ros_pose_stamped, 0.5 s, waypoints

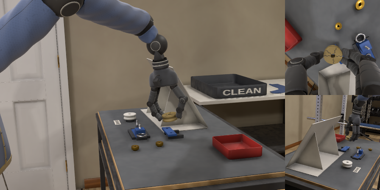R 825 21 119, 16 2 -99, -89 45 -13, 50, tips 0 -37 177, 15 36 178, -15 36 178. Camera 721 -1333 464, 0 98 -20, 100 -1 -3
pose: {position: {x: 0.8251, y: 0.0215, z: 0.1189}, orientation: {x: -0.525, y: 0.847, z: -0.033, w: 0.072}}
gripper: {position: 0.0501}
thumb: {thumb_x: 0.0000, thumb_y: -0.0368, thumb_z: 0.1765}
index: {index_x: 0.0152, index_y: 0.0359, index_z: 0.1783}
middle: {middle_x: -0.0152, middle_y: 0.0356, middle_z: 0.1779}

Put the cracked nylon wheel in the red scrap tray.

pose: {position: {x: 0.9422, y: -0.0681, z: 0.1144}, orientation: {x: -0.244, y: 0.956, z: -0.023, w: 0.162}}
gripper: {position: 0.0356}
thumb: {thumb_x: 0.0000, thumb_y: -0.0288, thumb_z: 0.1750}
index: {index_x: 0.0152, index_y: 0.0291, index_z: 0.1772}
middle: {middle_x: -0.0152, middle_y: 0.0298, middle_z: 0.1769}
